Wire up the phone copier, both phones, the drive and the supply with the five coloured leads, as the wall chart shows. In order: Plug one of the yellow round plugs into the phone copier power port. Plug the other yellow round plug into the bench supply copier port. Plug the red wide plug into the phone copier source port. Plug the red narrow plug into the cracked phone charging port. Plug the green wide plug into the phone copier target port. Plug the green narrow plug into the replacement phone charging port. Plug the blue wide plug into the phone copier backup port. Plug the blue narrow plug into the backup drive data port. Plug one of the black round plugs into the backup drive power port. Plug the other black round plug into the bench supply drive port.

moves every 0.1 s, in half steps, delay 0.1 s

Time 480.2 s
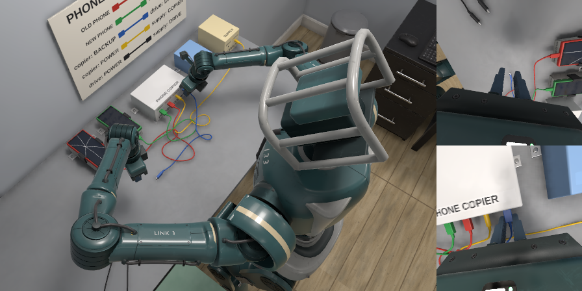C559 R487772472474594520560500580015e576715470 L453748372499600500447499585020e453671299

hold
hold
R501500498
R500500500500500500512
hold
R500500500
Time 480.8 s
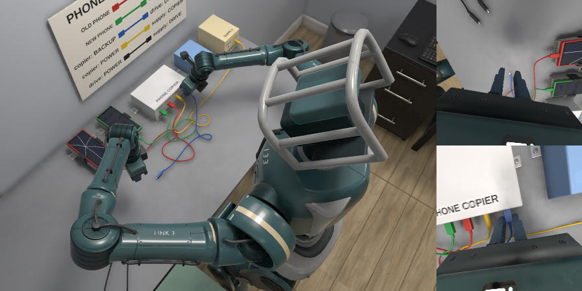C559 R487772472473594520560500580021e576714470 L453748372499600500447499585020e453671299

hold
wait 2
R505486496 L504508505498496499500e499496512
R512470489499500502500 L509518511498490499500e498498521
R524454475494500506500 L519532522500482500500
R532446459487500508497 L526544529500474500500
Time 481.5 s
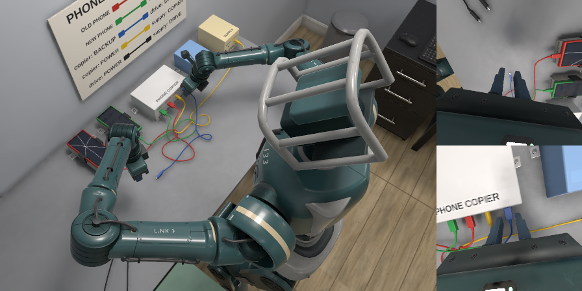C559 R488769471473594520560500580027e578713471 L453750373500600500444500583020e453671301

R534450446479500513500 L532552536500468500500
R534460438473500518500 L532556538500466500500
R536468432469500520500 L532556536500468500500
R537468431468498522500 L528552533502472501500
R535468430468498522500 L522538524502478501500e502514540
